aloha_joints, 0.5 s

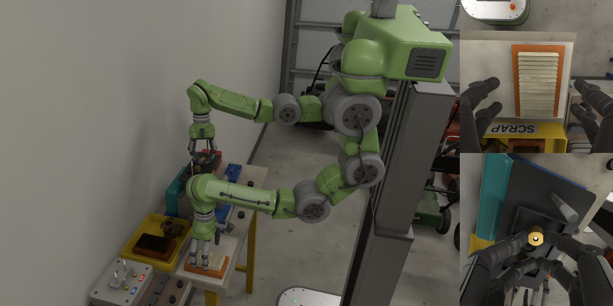R joints -18 10 66 34 134 142 -56, 544 -6 1075, -6 14 -99, -93 -38 0, 14, tips 18 -15 146, 18 15 146, -18 6 143, -18 -6 143. L joints 14 -18 47 75 132 131 28, 439 287 924, 0 0 -100, 1 100 0, 95, tips 19 56 147, 18 -55 147, -18 -55 147, -18 55 147. Torso joints 842. Base. Camera 156 1039 1771, 23 -83 -51, -96 -27 0
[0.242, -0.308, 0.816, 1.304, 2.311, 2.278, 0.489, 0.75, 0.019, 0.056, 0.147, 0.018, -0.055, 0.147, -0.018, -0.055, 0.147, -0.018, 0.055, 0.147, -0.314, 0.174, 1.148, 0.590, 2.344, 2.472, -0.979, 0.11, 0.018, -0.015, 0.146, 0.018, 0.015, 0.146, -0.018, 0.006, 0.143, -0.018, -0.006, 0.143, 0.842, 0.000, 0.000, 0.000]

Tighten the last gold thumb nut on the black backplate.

[0.241, -0.328, 0.857, 1.271, 2.325, 2.256, 0.503, 0.75, 0.019, 0.056, 0.147, 0.018, -0.055, 0.147, -0.018, -0.056, 0.147, -0.018, 0.055, 0.147, -0.341, 0.158, 0.924, 0.967, 2.258, 2.452, 0.246, 0.00, 0.018, 0.003, 0.138, 0.018, -0.010, 0.134, -0.018, -0.010, 0.135, -0.018, 0.010, 0.135, 0.843, 0.000, 0.000, 0.000]
